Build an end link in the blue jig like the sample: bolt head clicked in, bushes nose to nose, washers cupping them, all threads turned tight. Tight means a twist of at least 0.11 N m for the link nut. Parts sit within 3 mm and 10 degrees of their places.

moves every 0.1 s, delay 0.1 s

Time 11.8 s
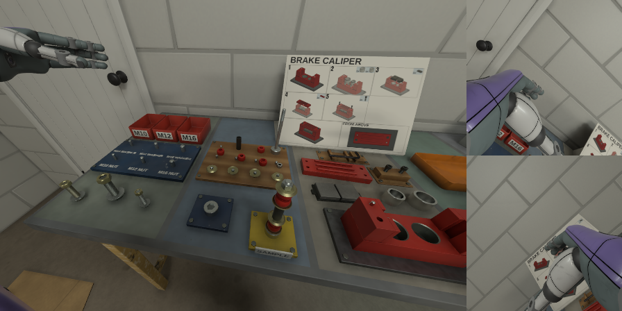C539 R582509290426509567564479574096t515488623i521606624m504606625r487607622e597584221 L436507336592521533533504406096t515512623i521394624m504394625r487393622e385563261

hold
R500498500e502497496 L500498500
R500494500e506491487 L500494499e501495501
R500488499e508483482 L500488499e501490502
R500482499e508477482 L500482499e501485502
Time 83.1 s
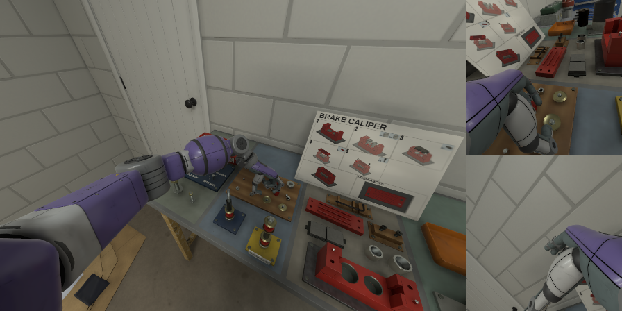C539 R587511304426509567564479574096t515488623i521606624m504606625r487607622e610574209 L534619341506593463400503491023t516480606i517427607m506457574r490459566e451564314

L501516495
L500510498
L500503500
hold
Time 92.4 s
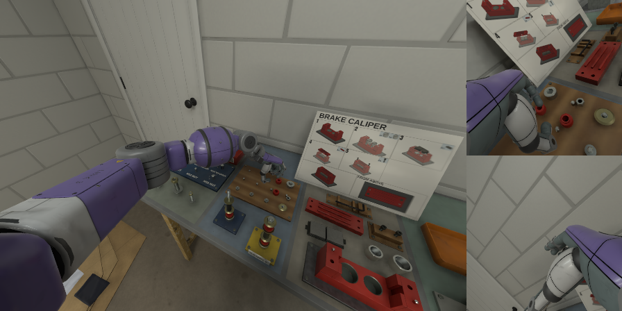C539 R587512304426509567564478574096t515488623i521606624m504606625r487607622e609574209 L542614355512597479410502457018t517476606i517430608m506456575r490460566e452557317

L504507493
L508514486
L508519484
L506519487
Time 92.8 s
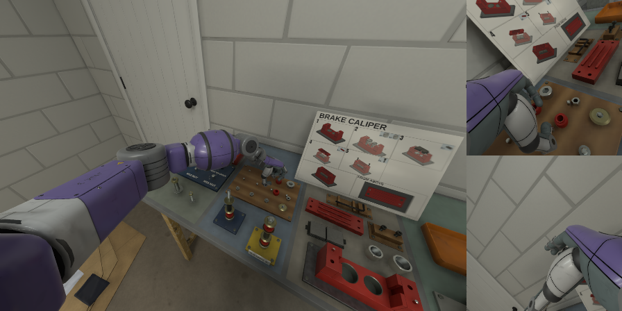C539 R587512304426509567564479574096t515488623i521606624m504606625r487607622e609574209 L544617352512597479410502457018t517476606i517430608m506456575r490460566e452558317

L504519491
L502516496
L500511498
hold
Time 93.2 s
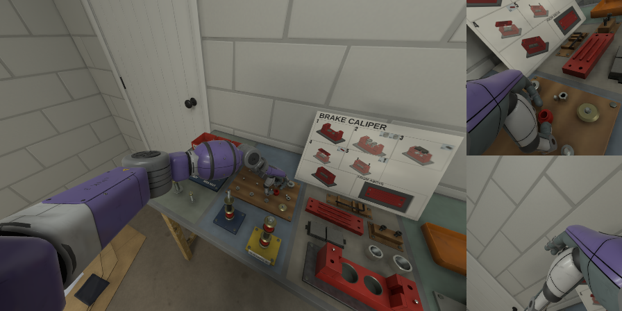C539 R587512304426509567564479574096t515488623i521606624m504606625r487607622e609574209 L545625348512597479410502457018t517476606i517430608m506456575r490460566e453562315

L500500500
Lt500498501i500503500
Lt501495500i501505500
Li501505500
Li500505500
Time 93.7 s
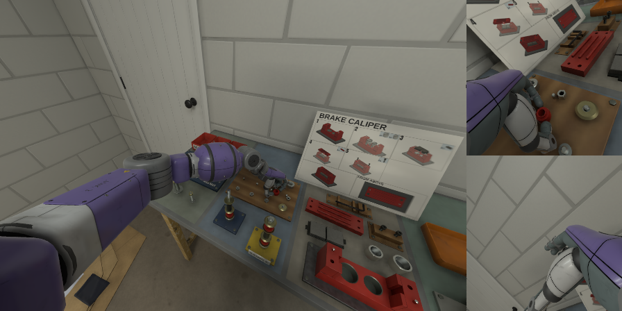C539 R587512304426509567564478574096t515488623i521606624m504606625r487607622e609574209 L546626348512597479410502457015t517474607i517432608m506456575r490460566e454563315

Li500505500
Lt500501500i500501499
Li500502498m500500499r500500499
Lt499499499m500500497r500500497
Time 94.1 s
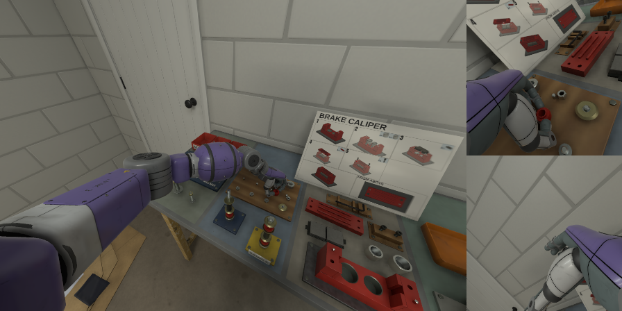C539 R587512304426509567564478574096t515488623i521606624m504606625r487607622e609574209 L546626348512597479410502457011t518472606i518437608m506456574r490460566e454563315

Lt500497499i501503499
Lm500500497r500500497
Lm500500497r500500497
Li500504499m500500497
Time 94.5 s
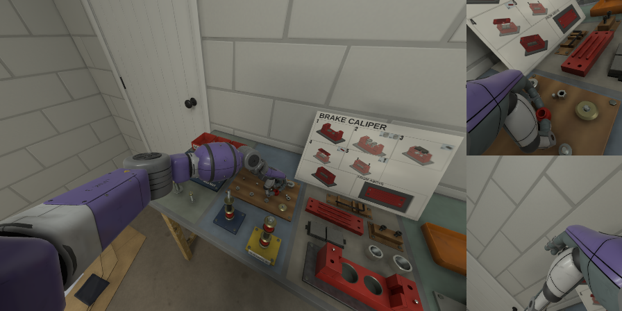C539 R587512304426509567564479574096t515488623i521606624m504606625r487607622e609574209 L546626348512597479410502457010t518471606i518437607m506456571r490460563e454563315

Lm500500497r500499498
L500499500t500498499m500500497r500499498
L500492500t500497498i501506498m500500497r500499498
L500481500t500496498m500500497r500499498
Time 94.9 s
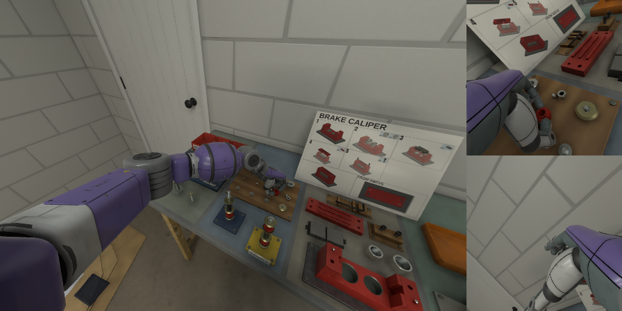C539 R587512304426509567564478574096t515488623i521606624m504606625r487607622e609574209 L546626348512597479410502457010t518471606i518437608m506456567r490459560e454563315

L498467500500499500500r500499498
L496456499500498500500m500499498r500499498e486475509
L495450498500497500500
L493449497499496500500
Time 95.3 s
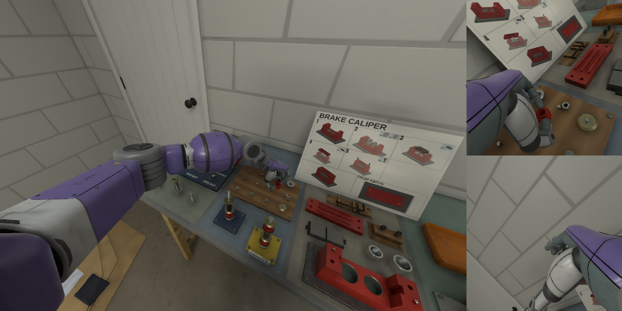C539 R587511304426509567564478574096t515488623i521606624m504606625r487607622e609574209 L545612348513597480410502456010t518471607i518437608m506456564r490457557e449556317

L490449496499495500500
L485451493500494500500
L475460489500493500500e469477498
L464470485499491501500
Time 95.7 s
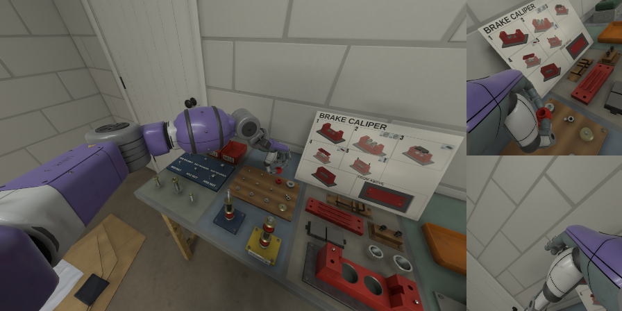C539 R587511304426509567564478574096t515488623i521606624m504606625r487607622e609574209 L540590346514597481414502449010t518471607i518437608m506455564r490457557e441545319

L456483482499491501500
L454494480500491500500
L452499480499491500500
L452501479499491500500
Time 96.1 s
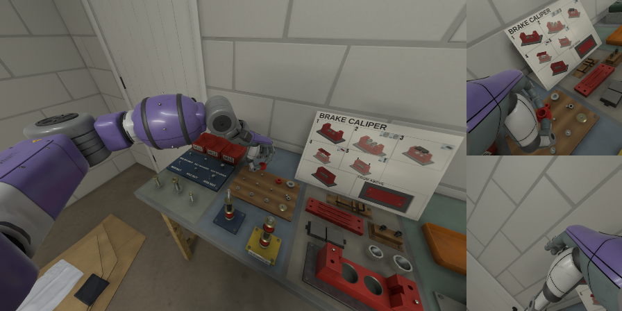C539 R587511304426509567564478574096t515488623i521606624m504606625r487607622e610574209 L523582339517597483422502437010t518471607i518437608m506455564r490457556e422540314

L451503479499491500500
L452505480500490500500
L461508484500492501500
L473509488499494501500
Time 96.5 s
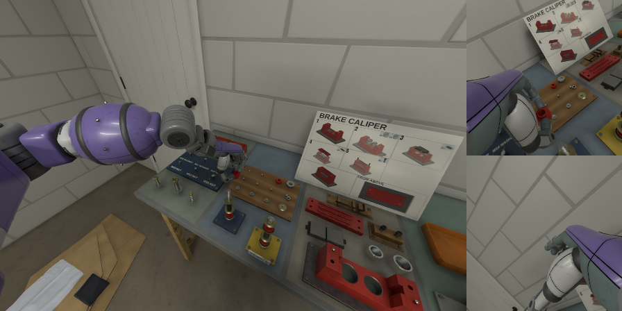C539 R587511304426509567564478574096t515488623i521606624m504606625r487607622e610574209 L502583331520597486432503427010t518471607i518437608m506455564r490457556e402539301

L486506494
hold
hold
hold
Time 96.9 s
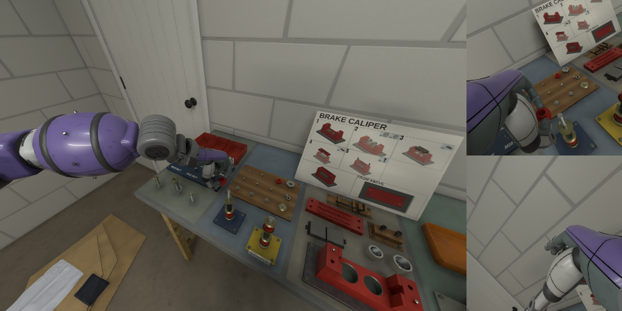C539 R587511304426509567564479574096t515488623i521606624m504606625r487607622e610574209 L494585328520597486436502423010t518471607i518437608m506455564r490457556e396538295

L504501496
L509502493
L511503492
L510504492
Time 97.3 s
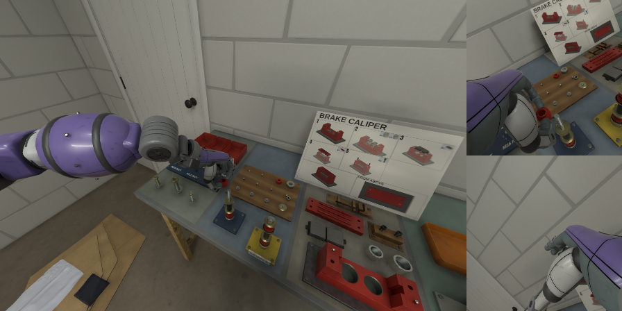C539 R587511304426509567564478574096t515488623i521606624m504606625r487607622e610574209 L496585326519597486436502423010t518471607i518437608m506455564r490457556e397538297

L506504495e503499504
L503505498
L501505500
L500505500t498496498i501507497m500500499r500500499
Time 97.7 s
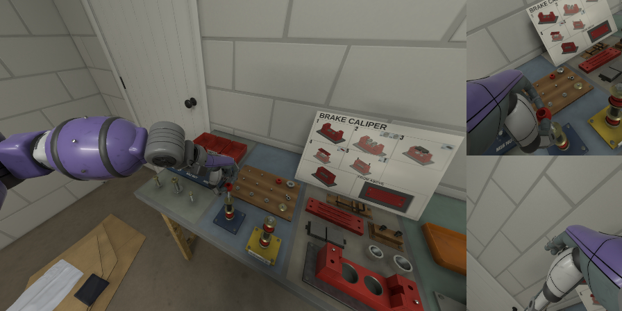C539 R587511304426509567564479574096t515488623i521606624m504606625r487607622e610574209 L499587324519597486436502423010t518471607i518437608m506455564r490457556e399539298

hold
hold
hold
L500509500
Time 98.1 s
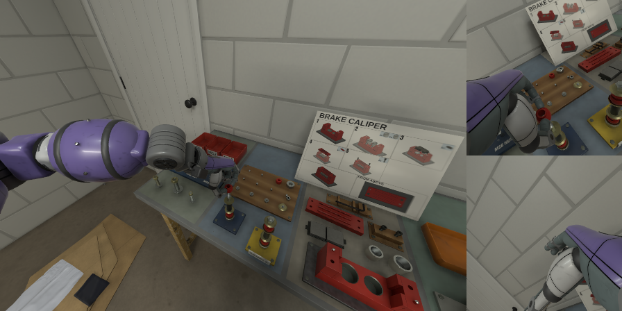C539 R587511304426509567564478574096t515488623i521606624m504606625r487607622e610574209 L499588324520597486436502423010t517471607i518437608m506455563r490457556e399539298

L500518500t500497498i501506498m500500501r500500501
L500522499t500498498i501505498m500500502r500500502
L500522499
L501518500m500501502r500501502
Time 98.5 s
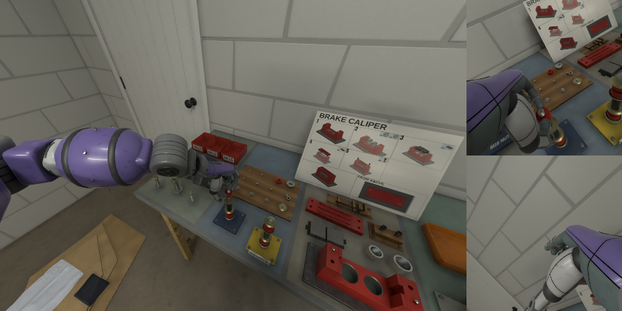C539 R587511304426509567564479574096t515488623i521606624m504606625r487607622e610574209 L499595324519597486436501423010t517470607i518437609m506455564r490457557e399542298

L501512500t500499499i501504498
L500506500i500501500m500500499r500500499
Lt500501500i500499500
Lt500502500i500498500
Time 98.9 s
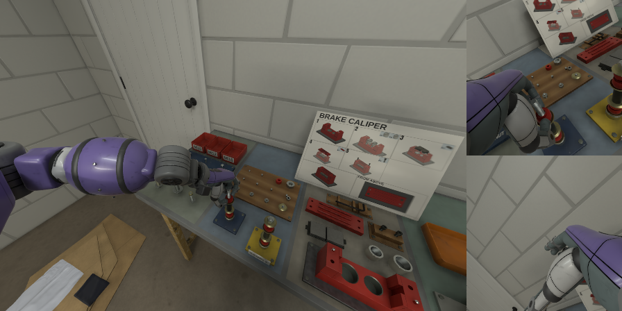C539 R587511304426509567564479574096t515488623i521606624m504606625r487607622e610574209 L499600324519597486436502423009t517471606i518436609m506456565r490458558e400544298

Lt500503500i500498500
Lt500503500i500497500
Lm500501504r500501503
Li500498499m500500506r500501505
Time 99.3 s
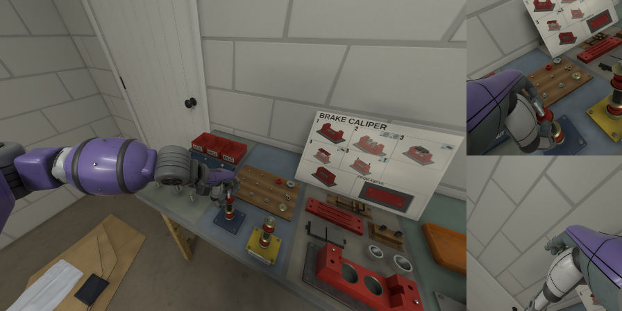C539 R587511304426509567564478574096t515488623i521606624m504606625r487607622e610574209 L499600324519597486436502423014t517473606i518434609m506455564r490458557e400544298

Lm500501507r500501505
Lt500499500m500500506r500501505
Lr500501504
Lm500500502r500501503
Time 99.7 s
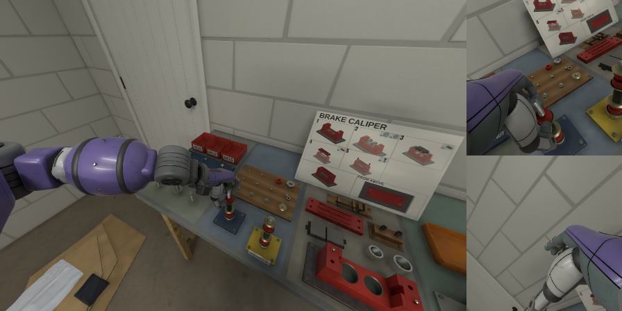C539 R587511304426509567564478574096t515488623i521606624m504606625r487607622e610574209 L499600324519597486436502423015t517474606i518432608m506457572r490459563e400544298

Lm500500501
L499499500t500502500i499499500m500500501r500500501
L496496503499500498500
L492493507497500495500
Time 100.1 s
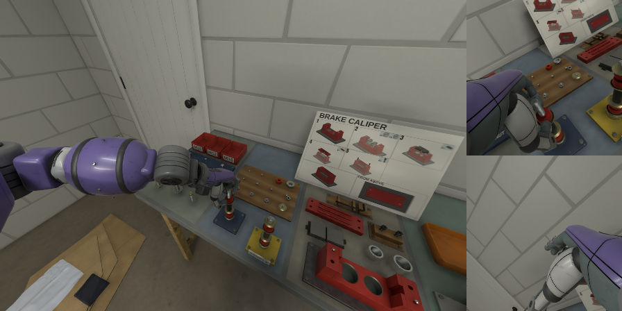C539 R587511304426509567564479574096t515488623i521606624m504606625r487607622e610574209 L499600324520597485436502423016t517474606i517431608m506456574r490460566e399544298

L488491509494500492500
L488491511491500489500
L493491516491501488500
L501492521493503490500
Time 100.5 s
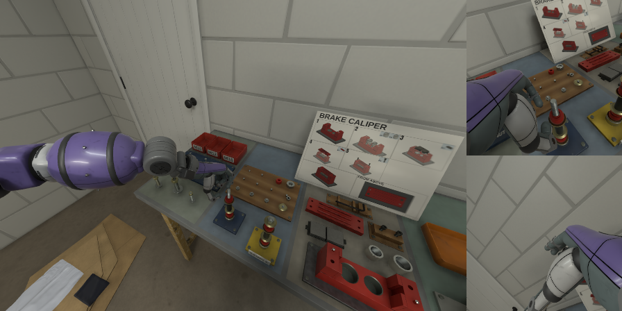C539 R587511304426509567564478574096t515488623i521606624m504606625r487607622e610574209 L495596328532592476436502423017t517475606i517431608m506456574r490460566e395541294

L518497525497505496500
L534502528501506501500e534507533
L541504529503506504500
L542503530505507505500
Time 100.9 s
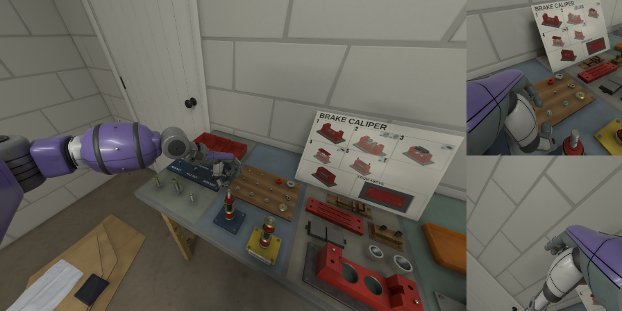C539 R587511304426509567564478574096t515488623i521606624m504606625r487607622e610574209 L505595339534589470430503428017t517475606i517431608m506456574r490460566e402543301

L541504529505507504500
L541504529505507504500
L541505529505507504500
L540506528505506504500t500501500i500499500
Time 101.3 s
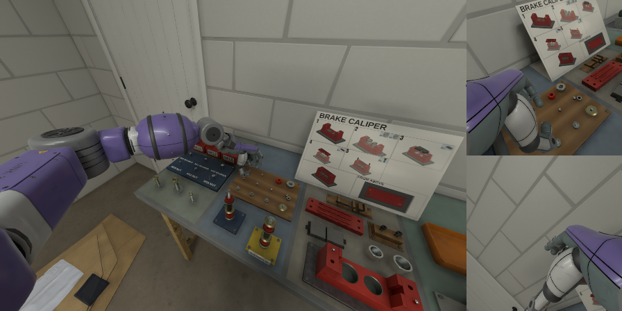C539 R587511304426509567564479574096t515488623i521606624m504606625r487607622e610574209 L522597351525593473423502437017t517475606i517431608m506456574r490460566e423546314

L539510528505506504500e554503514
L537516527505506504500e555505509
L534524525505506503500e556511504
L530531522504505502500e556515498
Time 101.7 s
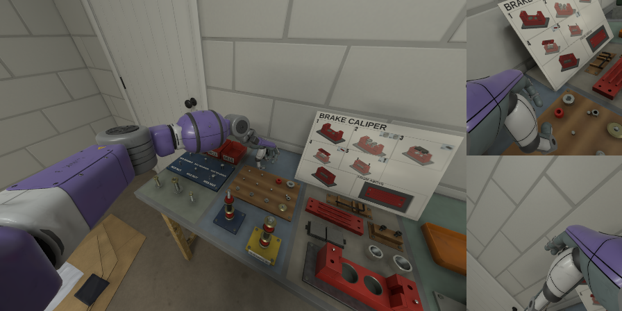C539 R587511304426509567564479574096t515488623i521606624m504606625r487607622e610574209 L539602363517596477416501445018t517476606i517430608m506456574r490460566e446548319

L522529517503503502500
L514524511503502502500
L506514505
L501505501501500500500
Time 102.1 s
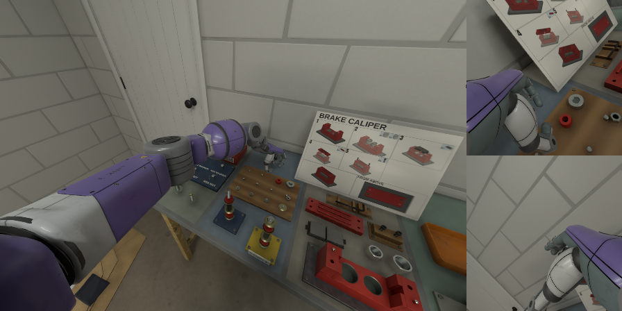C539 R587512304426509567564479574096t515488623i521606624m504606625r487607622e609574209 L547613369513597479414501450018t517476606i517430608m506456574r490460566e467553317

hold
hold
L504507494
L508515487
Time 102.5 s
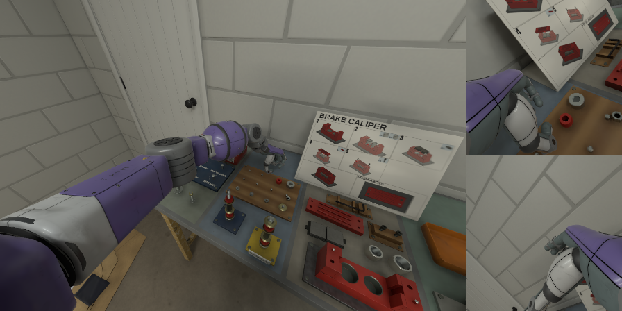C539 R587512304426509567564478574096t515488623i521606624m504606625r487607622e609574209 L548614369514597480414502449018t517476606i517430608m506456574r490460566e468554317

L509520485
L507520487
L505519492
L503517496
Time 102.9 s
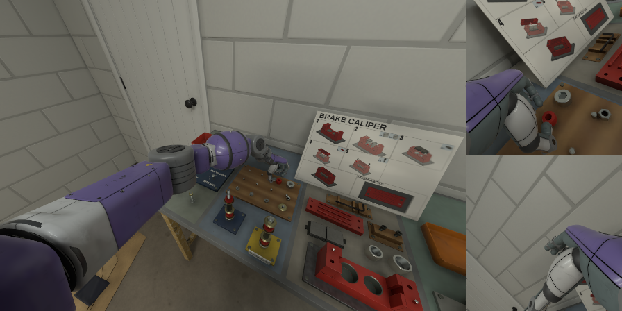C539 R587512304426509567564479574096t515488623i521606624m504606625r487607622e609574209 L551622363514597480414502449018t517476606i517430608m506456574r490460566e468558315

L501510498
hold
hold
Lt500497500i500503500
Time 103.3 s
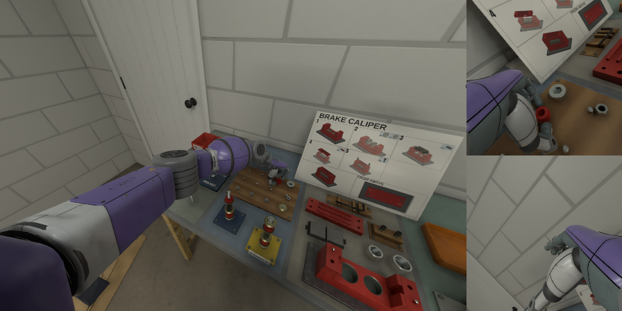C539 R587511304426509567564478574096t515488623i521606624m504606625r487607622e609574209 L551626362514597480414502449018t517476606i517430608m506456574r490460566e470561314

Lt500495500i500505500
Li501505500
Li501505500
Lt500498500i501505500
Lt500503499i500501499
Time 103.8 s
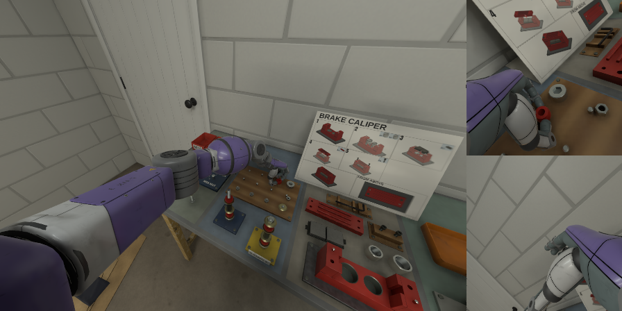C539 R587512304426509567564478574096t515488623i521606624m504606625r487607622e609574209 L551626362514597480414502449011t517472607i518435608m506456574r490460566e470561314

Lt500500499i500502498m500500498r500500499
Lt500499499m500500497r500500497
Lt500497499i500502499m500500497
Li500503500m500500497r500500497
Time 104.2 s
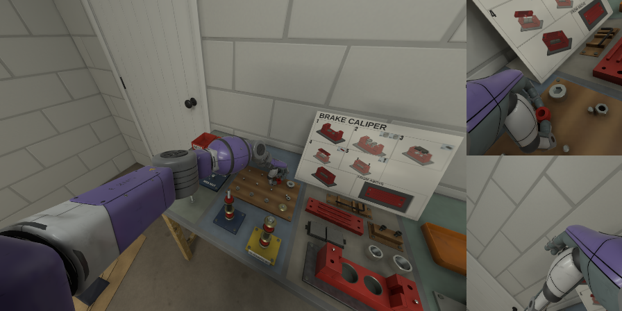C539 R587512304426509567564479574096t515488623i521606624m504606625r487607622e609574209 L551626362514597480414502449011t517472606i518437607m506456572r490460564e470561314

Lt500498500m500500497r500500497
Lm500500497
Lm500500497r500499498
L500498500t501497499i501505498r500499498
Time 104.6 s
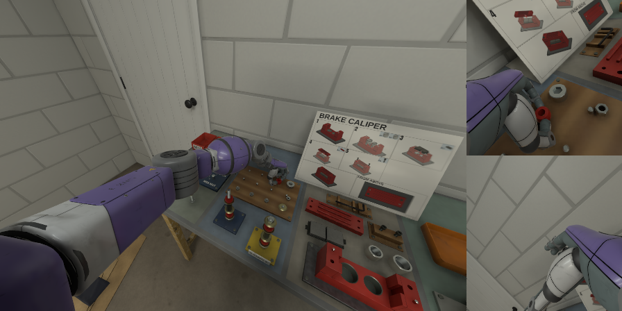C539 R587512304426509567564478574096t515488623i521606624m504606625r487607622e609574209 L551626362514597480414502449010t517471606i518437608m506456569r490460561e470561314

L500491500m500499497r500499498
L500480500t500495498i501506497r500499498
L498466498500499500500m500499497r500499498e481480510
L494454497500497500500i501506498r500499498e473472513
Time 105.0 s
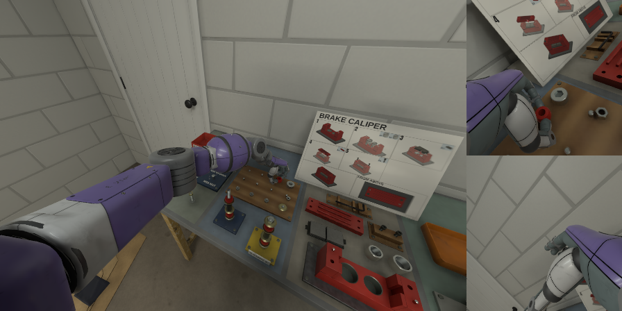C539 R587512304426509567564479574096t515488623i521606624m504606625r487607622e609574209 L551622362514597480414502449010t518471607i518437608m506455565r490458558e468559315

L489450494500496500500e469470511
L485451490499495500500e467471508
L477456485499494500500
L469464480499493500500
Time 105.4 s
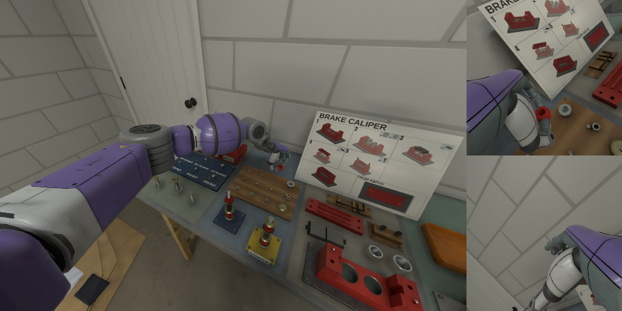C539 R587511304426509567564478574096t515488623i521606624m504606625r487607622e609574209 L547601360515597481417502444010t517470606i518437608m506455563r490457557e455546320

L461477476500493500500
L457486473500494500500
L454492471499494500500
L455494471499494500500
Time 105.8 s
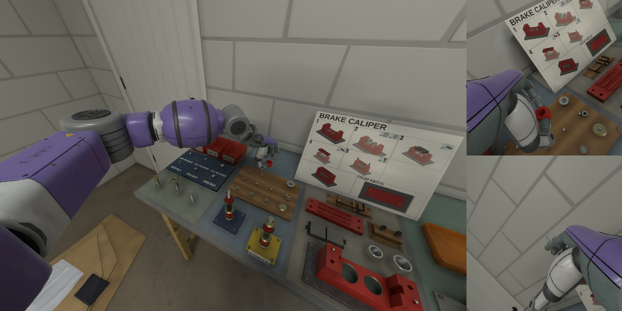C539 R587512304426509567564478574096t515488623i521606624m504606625r487607622e609574209 L531590350517597484423503436010t517470606i518437608m506455563r490457557e433539318

L454494470499494500500e452492478
L455494471499494501500
L454495471499493501500
L456495473499494500500
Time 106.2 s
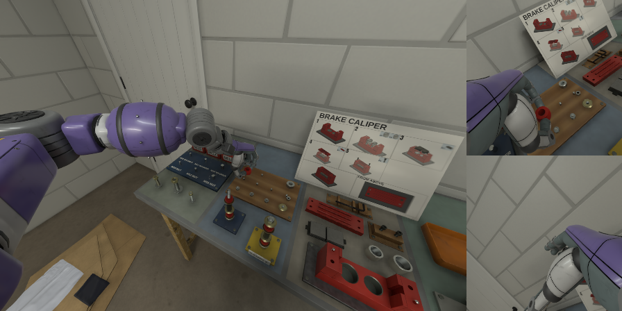C539 R587511304426509567564479574096t515488623i521606624m504606625r487607622e610574209 L511587338519597485430502429010t517470606i518437608m506455563r490457557e412536309

L462496477499495500500
L472497482499496501500
L486499491
L496500497
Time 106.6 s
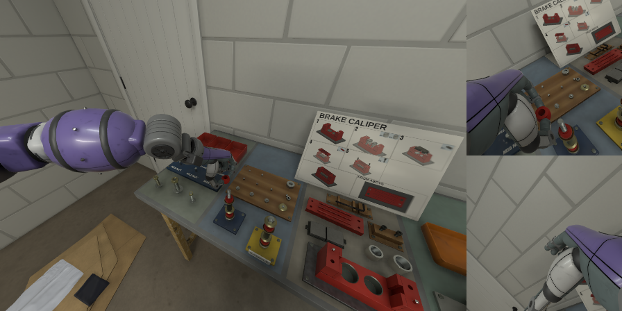C539 R587511304426509567564478574096t515488623i521606624m504606625r487607622e610574210 L495585328520597486436502423010t517470606i518437608m506455563r490457557e397535297

L500500500
hold
hold
hold
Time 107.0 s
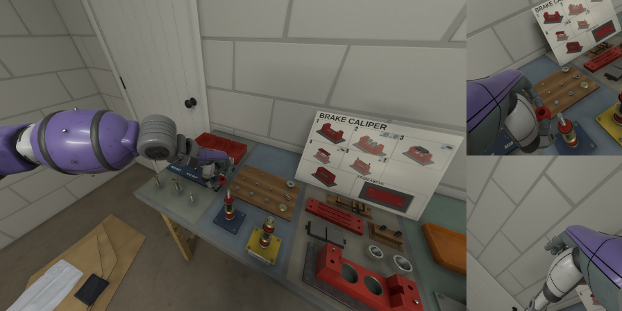C539 R587511304426509567564479574096t515488623i521606624m504606625r487607622e610574209 L494585328519597486436502423009t517470606i518437608m506455563r490457557e396535296

L505501497
L509502493
L510503491
L509504492
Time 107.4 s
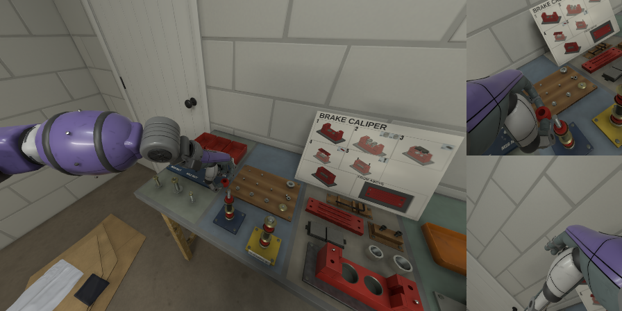C539 R587511304426509567564479574096t515488623i521606624m504606625r487607622e610574209 L497585326519597486436502423009t517470606i518437608m506455563r490457557e397535297

L506505495
L503505498
L501505499
L500505500
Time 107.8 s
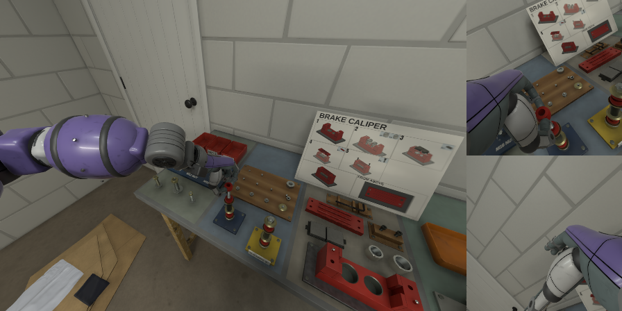C539 R587511304426509567564478574096t515488623i521606624m504606625r487607622e610574209 L499588324519597486436501423009t517470606i518437608m506455563r490457557e399536299

hold
L500501500
hold
hold
L500505500t500497499i501506497
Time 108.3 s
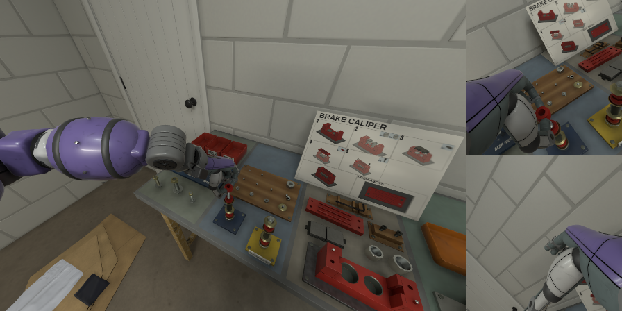C539 R587511304426509567564478574096t515488623i521606624m504606625r487607622e610574209 L499589324519597486436502423009t517470606i518437608m506455563r490457557e399537299

L501510499t500498499
L501513499i501505498m500500501r500500501
L500512500m500501502
L500511500t500499499r500501502
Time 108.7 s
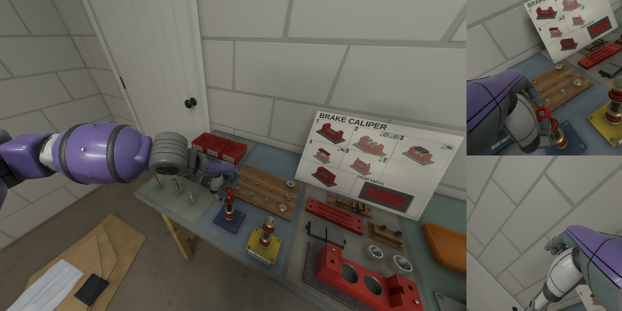C539 R587511304426509567564479574096t515488623i521606624m504606625r487607622e610574209 L499593324519597486436502423010t517470607i518437608m506455564r490457557e399538299

L500510500i500504498e501500501
L500506500t500499500i500501500m500499499r500500499
L500502500t500501500i500499500
Li500499500
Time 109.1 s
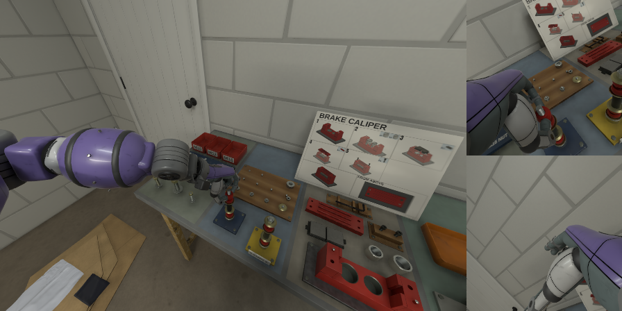C539 R587511304426509567564478574096t515488623i521606624m504606625r487607622e610574209 L499596324519597486436502423010t518471607i517436609m506455564r490458558e400539299

Lt500502500i500498500
Lt500503500i500498499
Lt500503500i500497500
Lt500501500i500498500m500501503r500501503
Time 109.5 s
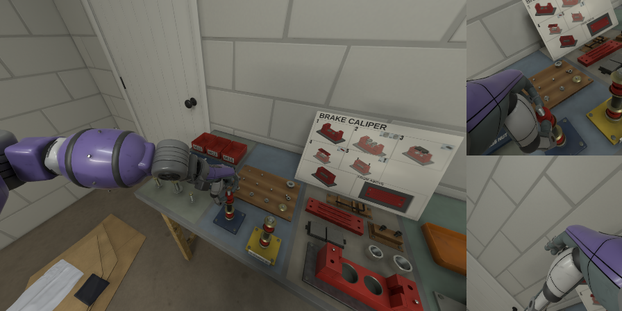C539 R587511304426509567564479574096t515488623i521606624m504606625r487607622e609574209 L499596324519597486436502423015t518474607i517434608m506455564r490458557e400539299

Li500499500m500501506r500501505
Li500500499m500501507r500501505
Lm500500506r500501505
Lm500500504r500501504
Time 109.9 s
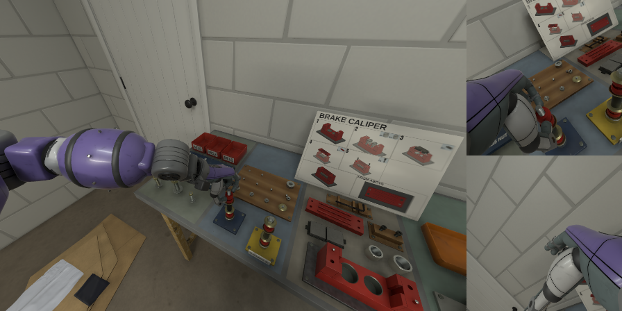C539 R587511304426509567564479574096t515488623i521606624m504606625r487607622e609574209 L499596324519597486436502423015t518474607i517432608m506456571r490459562e400539299

hold
L499499501500500499500t499502499i499498500r500500502
L496496504499500498500m500500501
L492493507497500496500
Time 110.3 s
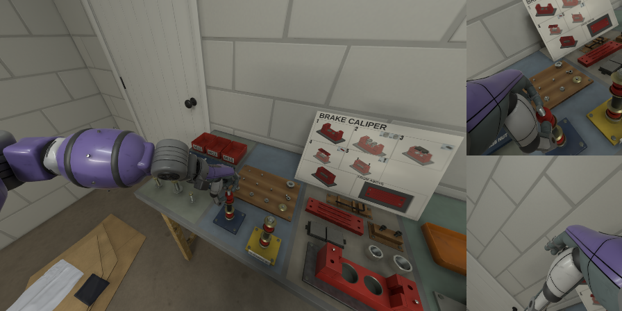C539 R587511304426509567564479574096t515488623i521606624m504606625r487607622e609574209 L499596324520597486436502423016t517475606i517431608m506456573r490460566e399539299

L488491509494500492500
L487490511491501488500
L490489518490502487500
L497489525492502490500t500503501i500497500
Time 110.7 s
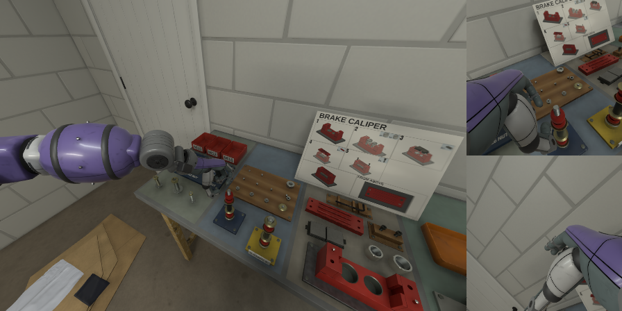C539 R587511304426509567564478574096t515488623i521606624m504606625r487607622e610574210 L494591329534590473435502424018t517476606i517431608m506456574r490460566e394536293

L513493531496505495500t500504501i500496500
L528500531500508499500t500503500
L539511521502509501500e537507534
L543520508503509502500
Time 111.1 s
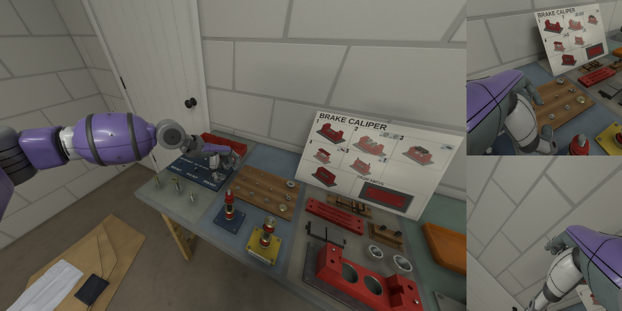C539 R587511304426509567564479574096t515488623i521606624m504606625r487607622e610574209 L502590340535588468429503429023t517479606i517427608m506456574r490460566e401538301

L544523500503510503500
L546525497503510503500
L546525498503510502500
L545526498503510502500e545514517
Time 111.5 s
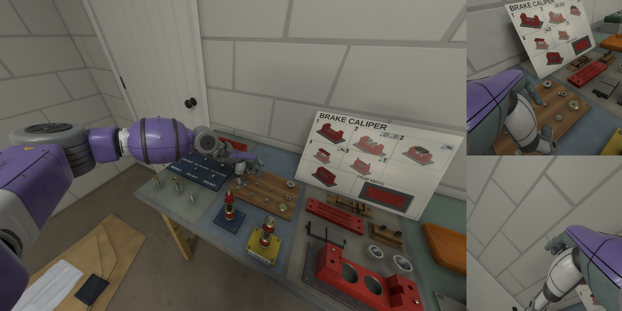C539 R587511304426509567564479574096t515488623i521606624m504606625r487607622e610574209 L521600340527590467419502441023t517479606i517427608m506456574r490460566e418543312

L544525498503510501500e546513513
L542523498503509501500
L536520498503508501500
L526515498502506501500
